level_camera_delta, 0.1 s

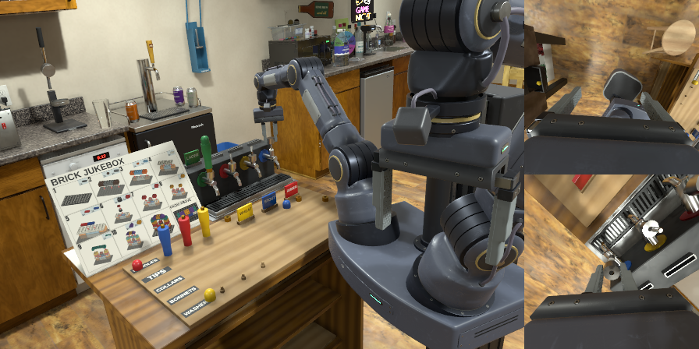R -9 489 1558, 0 100 0, -100 0 -7, 29. L 167 245 397, 0 100 0, -73 0 69, 110. Base. Camera 674, -3 38 93, 100 8 0

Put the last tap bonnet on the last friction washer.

R500505500500500501489 L500500500 B500500500
